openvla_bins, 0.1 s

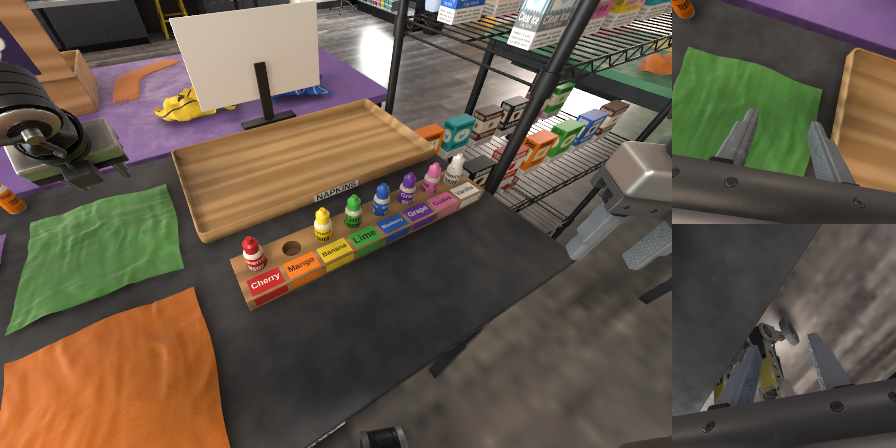R 303 31 321, 0 67 75, 98 16 -14, 49. L -391 -79 482, -31 19 93, 84 -41 37, 52. Base. Head -8 48. Camera 427, 0 -67 -74

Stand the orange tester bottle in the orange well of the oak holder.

128 128 128 128 128 128 114 112 128 129 128 128 128 120 128 128 128 128 128
